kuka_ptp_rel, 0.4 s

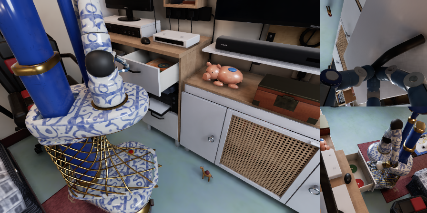R joints -96 25 21 135 -60 67 133, 122 314 787, 76 4 -65, 53 54 65, 0, tips 0 -8 144, 5 8 145, -5 2 144. Torso joints 385. Camera 258 -631 1200, 4 80 -60, 100 -8 -5

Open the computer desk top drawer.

PTP_REL {A1 0.88, A2 0.25, A3 6.02, A4 1.46, A5 2.14, A6 2.55, A7 3.62}
SET_thumb({thumb_x 0.0, thumb_y -9.9, thumb_z 7.9})
SET_index({index_x 15.2, index_y 8.5, index_z 13.3})
SET_middle({middle_x -15.4, middle_y 7.9, middle_z 13.4})
